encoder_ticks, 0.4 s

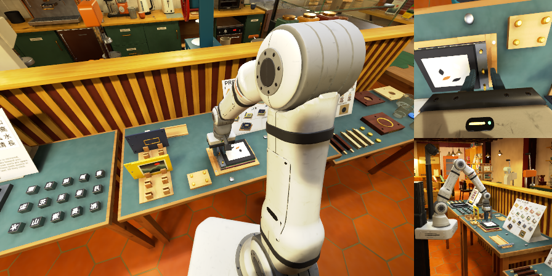R joints -24 21 124 0 35 -1, 445 173 62, 0 0 -100, -42 91 0, 34. Torso joints 466. Base. Head 9 49. Camera 1 162 667, 65 10 -75, 16 -99 0
1773,2288,3461,2051,2442,2038,34,466,0,0,2048,2150,2605

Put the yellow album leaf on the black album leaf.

1785,2231,3434,2148,2534,2028,26,466,0,0,2048,2149,2606
